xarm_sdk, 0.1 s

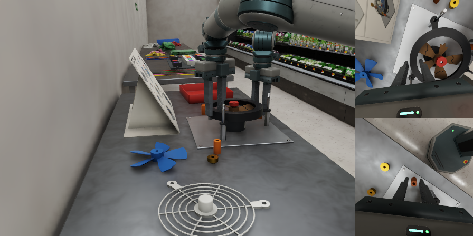R 486 -138 856, 0 0 -100, -74 67 0, 38. L 625 55 906, 0 0 -100, -64 -77 0, 38. Camera 469 959 1189, 29 -90 -32, -96 -29 -3
right.set_servo_cartesian([485.8, -137.8, 856.4, 179.9, -0.1, -132.4])
right.set_gripper_position(250)
left.set_servo_cartesian([624.8, 54.8, 905.6, 180.0, -0.3, -40.1])
left.set_gripper_position(254)

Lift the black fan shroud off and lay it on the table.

right.set_servo_cartesian([486.9, -139.8, 889.6, 179.8, -0.1, -135.9])
left.set_servo_cartesian([624.7, 54.7, 905.7, 180.0, -0.3, -40.1])
